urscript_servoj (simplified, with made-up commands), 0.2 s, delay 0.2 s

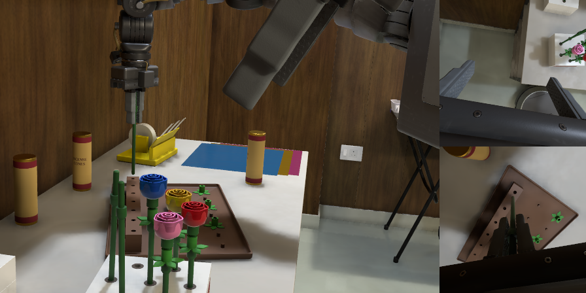R joints 108 50 -132 53 -75 26 -41, 548 -617 190, 0 0 -100, -73 -69 0, 12. L joints -30 128 49 122 -56 15 134, 509 312 409, 45 -22 -87, -45 -89 0, 110. Torso joints 783. Base. Camera 617 683 451, -20 -95 -24, -98 19 6
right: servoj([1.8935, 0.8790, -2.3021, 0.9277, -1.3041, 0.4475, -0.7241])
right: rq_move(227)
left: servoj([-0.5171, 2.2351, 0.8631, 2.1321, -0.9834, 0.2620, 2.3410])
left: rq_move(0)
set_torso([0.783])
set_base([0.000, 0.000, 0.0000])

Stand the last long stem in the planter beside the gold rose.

right: servoj([1.9658, 0.8891, -2.1763, 1.2664, -1.3707, 0.3223, -0.4244])
right: rq_move(255)
set_base([0.000, 0.000, -0.0004])
